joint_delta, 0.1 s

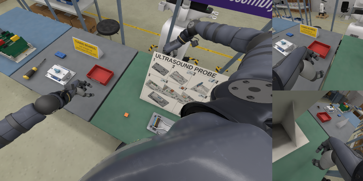R joints 57 72 -76 72 123 -65 -75, 471 -457 111, -14 1 -99, 46 89 -6, 12, tips 15 27 125, 15 66 126, 6 44 75, -10 40 66, -21 39 59. L joints 55 47 -85 114 29 -38 91, 485 43 126, -7 -57 -82, -99 11 0, 24, tips 15 -20 125, 15 -74 125, 6 -43 74, -10 -40 66, -22 -39 60. Torso joints 833. Base. Head -28 61. Camera 108 -31 667, 42 -23 -88, -47 -88 0

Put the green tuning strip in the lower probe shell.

R438555504480573581449499t500500500i500499500m500500499r500500500l500500500 L500500500500500499500500t500500500i500499499m500500501r500500501l501500500 B500500500
